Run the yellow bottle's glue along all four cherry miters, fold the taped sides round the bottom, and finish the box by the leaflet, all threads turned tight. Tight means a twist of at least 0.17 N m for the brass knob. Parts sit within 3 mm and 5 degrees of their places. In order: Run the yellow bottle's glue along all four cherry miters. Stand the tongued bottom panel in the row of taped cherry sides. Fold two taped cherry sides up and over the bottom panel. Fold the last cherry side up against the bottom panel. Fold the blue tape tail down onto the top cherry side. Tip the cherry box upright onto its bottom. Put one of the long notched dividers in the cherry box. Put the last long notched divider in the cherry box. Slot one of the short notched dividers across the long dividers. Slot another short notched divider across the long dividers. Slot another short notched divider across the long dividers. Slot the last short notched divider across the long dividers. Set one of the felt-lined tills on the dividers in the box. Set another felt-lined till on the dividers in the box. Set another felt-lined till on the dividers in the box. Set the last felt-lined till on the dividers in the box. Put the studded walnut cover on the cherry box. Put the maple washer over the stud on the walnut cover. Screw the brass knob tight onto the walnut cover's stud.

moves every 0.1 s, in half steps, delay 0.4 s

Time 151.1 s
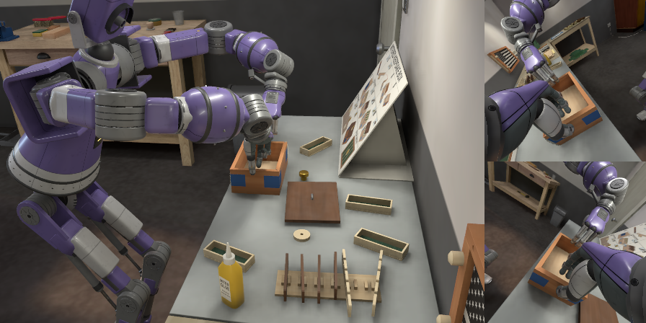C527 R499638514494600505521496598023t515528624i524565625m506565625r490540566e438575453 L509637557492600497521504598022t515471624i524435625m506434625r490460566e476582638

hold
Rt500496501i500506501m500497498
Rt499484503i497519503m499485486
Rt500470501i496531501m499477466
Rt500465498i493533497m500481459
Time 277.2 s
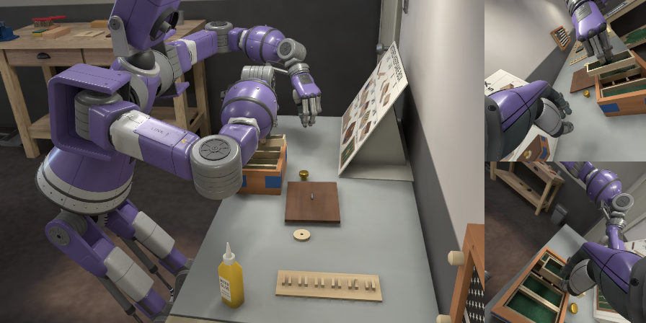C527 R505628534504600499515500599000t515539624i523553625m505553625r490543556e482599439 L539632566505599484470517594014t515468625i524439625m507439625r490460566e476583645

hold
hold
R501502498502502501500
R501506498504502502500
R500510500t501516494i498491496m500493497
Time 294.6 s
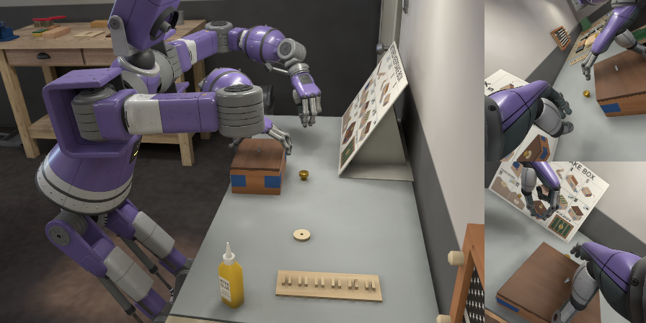C527 R504637536500600504598501482096t515466609i521627610m504627611r488628607e494579465 L539632566505599484470517594014t515468625i524439625m507439625r490460566e476583645

hold
R500500500
hold
Rt500501501i500499501
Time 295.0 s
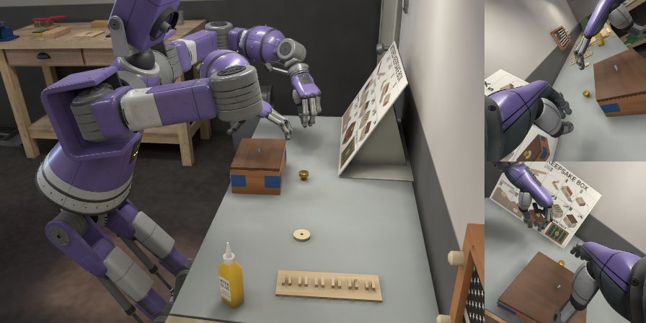C527 R504628536500600504598500482096t515466609i521627610m504627611r488628607e493572465 L539631566505599484470517594014t515468625i524439625m507439625r490460566e476583645

Rt500505505i501495506m500497503r499491504
Rt502511509i502490509m501490508r499459508
Rt501517512i503484512m502485512r501421485
Rt501517510i502483510m502483511r502425463
Rt501512506m501487507r503454453
Rt499506502r502487469
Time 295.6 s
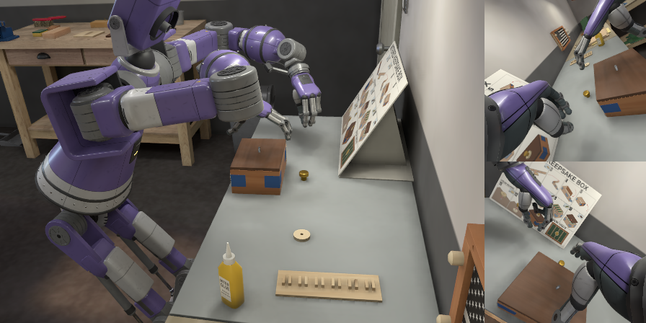C527 R504628536500600504598501482096t515467610i521626611m504627611r488626608e493572465 L539632566505599484470517594014t515468625i524439625m507439625r490460566e476583645

hold
Rr500500496
R507500479500496500500t499505501i500495501m500494500
R518500439498490499500t499510501i500489501m500488500r500500499
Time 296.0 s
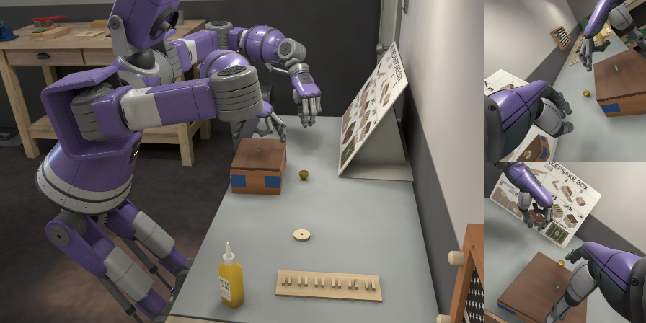C527 R504628536500600504598501482096t517486622i524608623m506609624r489542580e493572465 L539632566505599484470517594014t515468625i524439625m507439625r490460566e476583645

R524500409498484499500t499515501i500488500m500487500
R525500398498482499500t500514501i500488500m500487501
R527500399498482499500t500513500i500488500m500488500e433506385
R527500399498482499500t500512500i500487500m500488500e422504390
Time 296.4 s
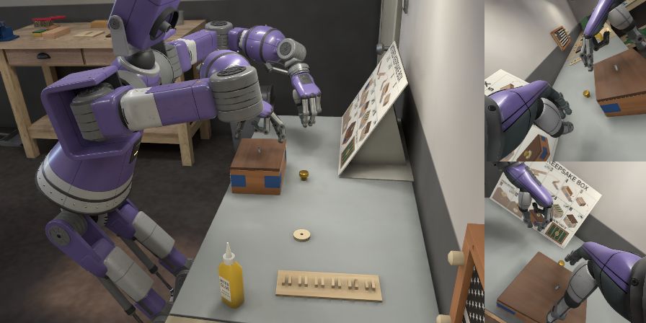C527 R504628535500600504599500483096t516489623i524605625m506605625r490540567e493572463 L539632566505599484470517594014t515468625i524439625m507439625r490460566e476583645

R525500403498482499500t500506500i500495500m500495500
R526500401498482499500t500505500i500495500m500495500
R526504401498482499500i500499500m500499500
R527506399499482497500t500510499i500495500m500495499r500500498
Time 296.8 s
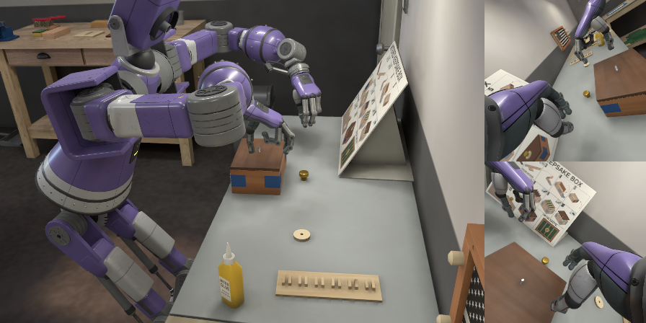C527 R510628514500600503600500495069t515505625i524589625m506589626r490540566e482574439 L539632566505599484470517594014t515468625i524439625m507439625r490460566e476583645

R525516403499482497500t500499500i500499500m500499500r500499500
R525534407498482499500t500507500i500495500m500495500r500500499e430522462
R522550417498482499500t500497500i500501500m500500501r500500501e444520473
R522560422498482499500t500498500i500501500
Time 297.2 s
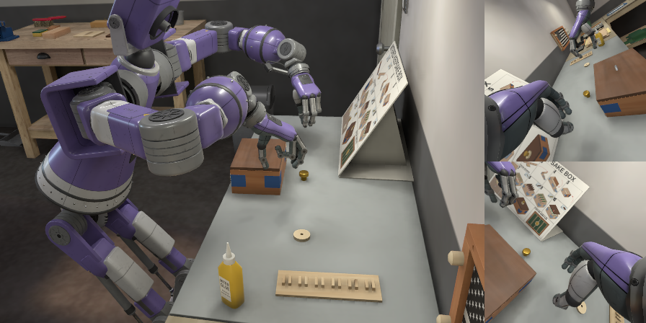C527 R516628494501600502600499509053t515513624i524581625m506581625r490540566e464576419 L539632566505599484470517594014t515468625i524439625m507439625r490460566e476583645

R519564433498484499500m500502500
R511570452498488499500
R507554474
R503526490
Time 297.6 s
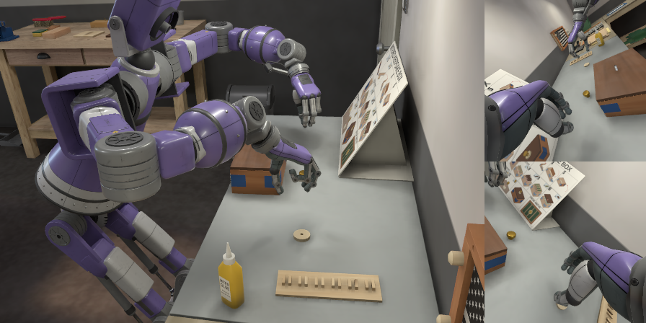C527 R521635475501600501598499522044t515518624i524577625m506577625r490540565e449581410 L539632566505599484470517594014t515468625i524439625m507439625r490460566e476584645

R501506498
hold
hold
R499518502
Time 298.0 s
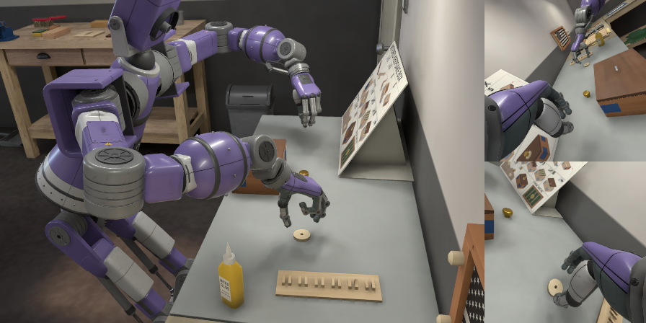C527 R524648464501600501595498530050t515514624i524579625m506579625r490540566e444586408 L539632566505599484470517594014t515468625i524439625m507439625r490460566e476583645

R498534504
R498538504500498500500
R499530502
R500516500
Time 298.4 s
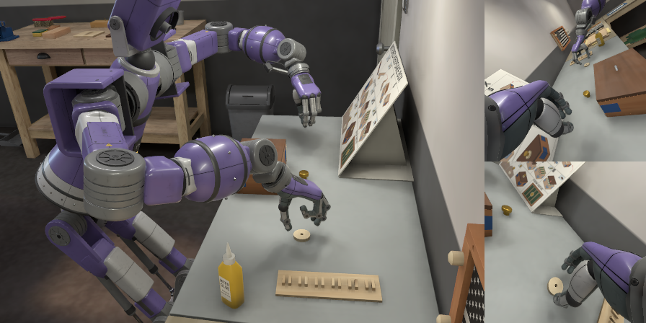C527 R524649464502600501595498530050t515514624i524579625m506579625r490540566e444587408 L539632566505599484470517594014t515468625i524439625m507439625r490460566e476583645

hold
hold
Rt500506500i500495500m500495500
hold
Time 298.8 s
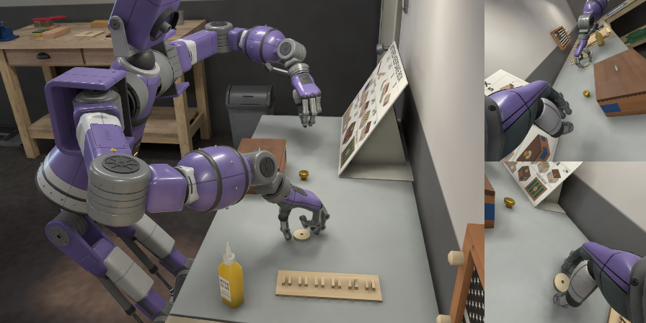C527 R524656464502600501595498531050t515514624i524579625m506579625r490540566e445590409 L539632566505599484470517594014t515468625i524439625m507439625r490460566e476583645

Ri500495500m500495500
Rt500505500i500495500m500495500
Ri500495500m500495500
Rt500504500i500495500m500495500
Rt500505500i500495500m500495500
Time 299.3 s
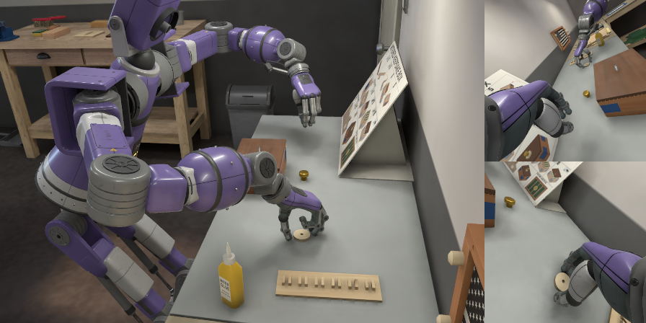C527 R524656464502600500595498531044t515517624i524575625m506575625r490540566e445590409 L539632566505599484470517594014t515468625i524439625m507439625r490460566e476583645

Rt500505500i500495500m500495500
Rt500506500i500495500m500495500
Rt500501500i500495500m500500499
Rt501505499i500499499m500498499
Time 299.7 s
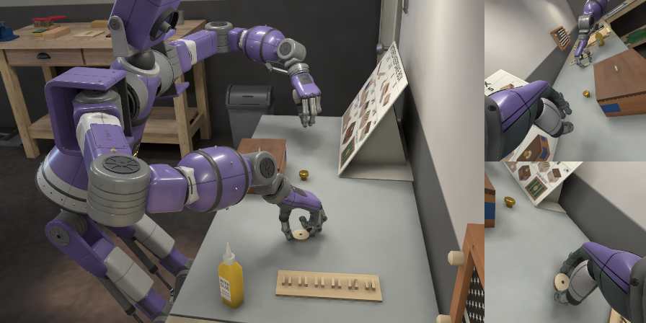C527 R524656464502600500595498531036t515519625i524570625m506570625r490540566e445590409 L539632566505599484470517594014t515468625i524439625m507439625r490460566e476583645

Rt501508498i500498499m500497498r500500497
R499498497i499499499m500497499
R501490498t501509499i499497500m500496500r500500497
R500474500m500496499r500500497e496484498
